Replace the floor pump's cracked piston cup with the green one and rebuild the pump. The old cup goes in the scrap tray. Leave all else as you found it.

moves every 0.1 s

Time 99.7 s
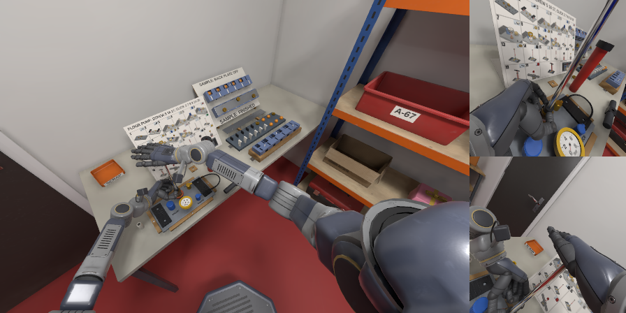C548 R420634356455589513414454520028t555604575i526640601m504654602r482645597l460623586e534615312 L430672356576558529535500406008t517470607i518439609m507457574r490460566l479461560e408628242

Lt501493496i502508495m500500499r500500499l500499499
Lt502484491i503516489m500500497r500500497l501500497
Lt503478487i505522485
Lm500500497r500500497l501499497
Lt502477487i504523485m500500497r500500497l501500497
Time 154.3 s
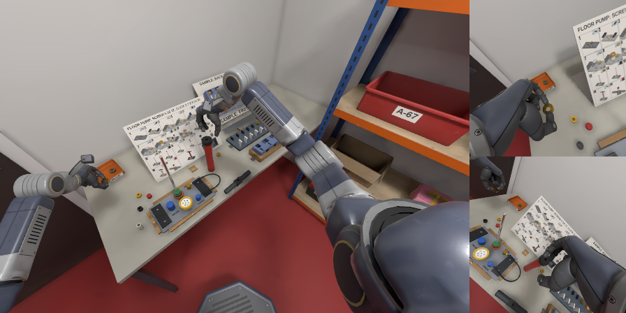C548 R473602374500600500418500557039t515520625i524574625m506573625r490540566l479539560e552591327 L373640346525594522564501424009t518471607i518437609m507456563r490459557l478459551e385610237

L541466503500511499500
L541466503500511499500r500498499l500499500
L541466502500512500500
L541466502500512500500e492484515
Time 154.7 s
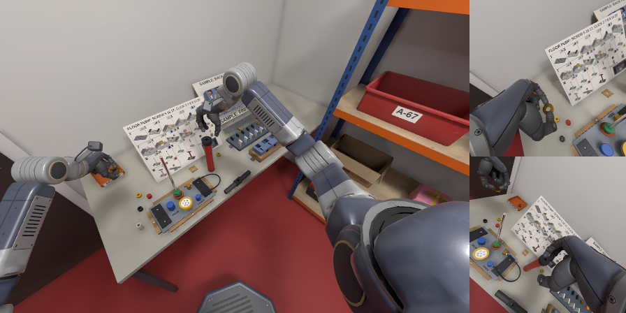C548 R473602374500600500418500558039t515520625i524574625m506573625r490540566l479539560e552591327 L388627347529594518552501415010t518471607i518437609m507455563r490457556l478458551e384607240

L541467502499512500500
L541471503499511499500
L541476504500510499500
L542483505500507500500t500493497i502509496e502491520
